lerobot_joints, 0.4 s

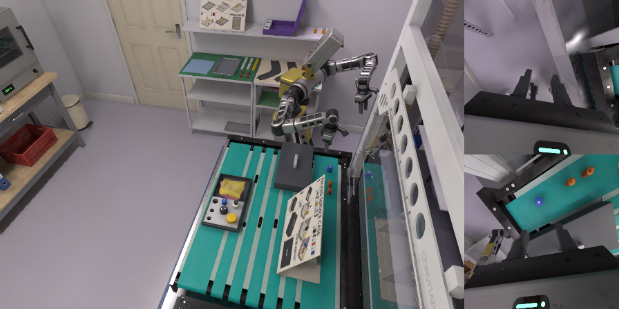R joints 92 72 -67 101 -87 110 19, 412 -384 188, 8 0 -100, 17 -98 1, 54. L joints 111 27 -92 107 -84 90 70, 428 61 181, 26 0 -97, -17 -98 -5, 40. Torso joints 411. Base. Camera 808 -1619 1370, -47 52 -71, 76 64 -4
{"right_j1.pos": 92.1, "right_j2.pos": 72.2, "right_j3.pos": -67.3, "right_j4.pos": 101.1, "right_j5.pos": -86.5, "right_j6.pos": 109.8, "right_j7.pos": 19.4, "right_grip.pos": 49, "left_j1.pos": 111.4, "left_j2.pos": 27.0, "left_j3.pos": -91.5, "left_j4.pos": 107.1, "left_j5.pos": -84.4, "left_j6.pos": 89.9, "left_j7.pos": 70.0, "left_grip.pos": 36, "t1.pos": 411.4, "forward.pos": 0.0, "left.pos": 0.0, "turn_left.pos": 0.0}

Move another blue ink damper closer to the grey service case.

{"right_j1.pos": 87.1, "right_j2.pos": 64.4, "right_j3.pos": -72.6, "right_j4.pos": 91.4, "right_j5.pos": -91.1, "right_j6.pos": 104.4, "right_j7.pos": 16.6, "right_grip.pos": 49, "left_j1.pos": 111.2, "left_j2.pos": 27.1, "left_j3.pos": -91.7, "left_j4.pos": 107.3, "left_j5.pos": -84.6, "left_j6.pos": 89.6, "left_j7.pos": 70.1, "left_grip.pos": 36, "t1.pos": 413.9, "forward.pos": -0.2, "left.pos": 0.0, "turn_left.pos": 0.0}
